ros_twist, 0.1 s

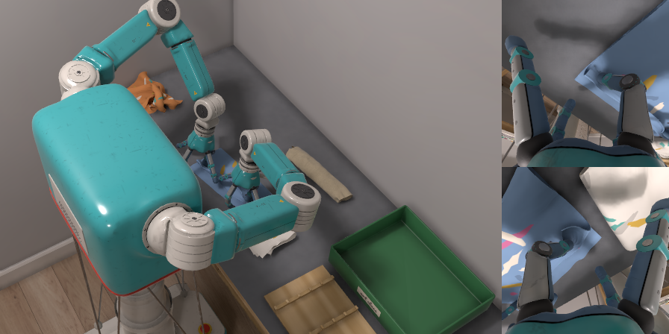R 343 -2 29, -29 -7 -95, -95 -10 30, 50, tips 0 -32 123, 96 0 109, 0 32 123, -96 0 108. L 309 189 26, -29 -4 -96, 95 9 -29, 50, tips 0 32 123, 92 0 112, 0 -32 123, -96 0 109. Base. Camera -270 -937 1484, 37 53 -76, 83 -55 2

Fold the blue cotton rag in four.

right_twist: {linear: {x: -0.045, y: -0.012, z: -0.001}, angular: {x: 0.00, y: 0.00, z: 0.00}}
right_gripper: {position: 0.050}
right_thumb: {thumb_x: 0.000, thumb_y: 0.000, thumb_z: 0.000}
right_index: {index_x: 0.000, index_y: 0.000, index_z: 0.000}
right_middle: {middle_x: 0.000, middle_y: 0.000, middle_z: 0.000}
right_ring: {ring_x: 0.000, ring_y: 0.000, ring_z: 0.000}
left_twist: {linear: {x: -0.042, y: -0.004, z: 0.010}, angular: {x: 0.00, y: 0.00, z: 0.00}}
left_gripper: {position: 0.051}
left_thumb: {thumb_x: 0.000, thumb_y: 0.000, thumb_z: 0.000}
left_index: {index_x: 0.000, index_y: 0.000, index_z: 0.000}
left_middle: {middle_x: 0.000, middle_y: 0.000, middle_z: 0.000}
left_ring: {ring_x: 0.000, ring_y: 0.000, ring_z: 0.000}
cmd_vel: {linear: {x: 0.000, y: 0.000}, angular: {z: 0.00}}
